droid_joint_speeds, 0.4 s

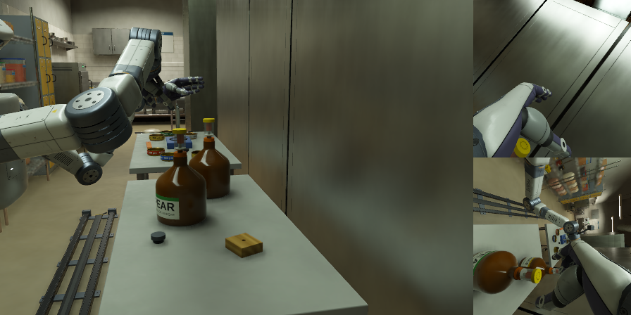R joints 100 24 -65 94 109 -67 -57, 508 61 381, 50 31 -81, -50 87 3, 55, tips 15 -2 124, 15 92 127, 6 43 74, -10 40 66, -21 39 60. L joints 34 37 7 112 27 -44 85, 643 367 420, 83 -56 0, -52 -77 -36, 96, tips 15 12 123, 21 -106 124, 4 -106 125, -13 -107 122, -28 -104 102. Torso joints 566. Camera 462 -1131 479, 22 95 -21, 97 -22 0

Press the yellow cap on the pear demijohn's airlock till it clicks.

done
